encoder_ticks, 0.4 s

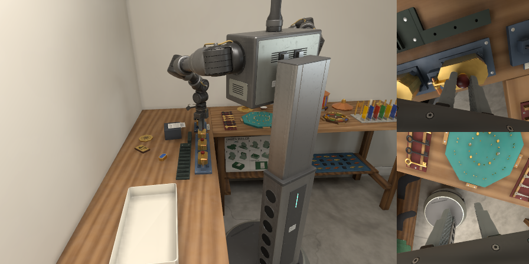R joints 105 50 -118 121 -71 0 -21, 440 -341 283, 0 0 -100, -1 -100 0, 40. L joints 80 2 -125 72 -53 1 14, 529 79 84, 0 0 -100, 50 -86 0, 21. Torso joints 903. Base. Camera -741 802 762, 79 -43 -43, -50 -87 -4
3245,2618,706,3419,1238,2050,1804,40,2963,2070,621,2866,1444,2059,2205,21,903,0,0,2048

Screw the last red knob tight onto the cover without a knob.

3246,2618,706,3420,1238,2051,1804,40,2981,2056,578,2875,1478,2079,1600,17,903,0,0,2048
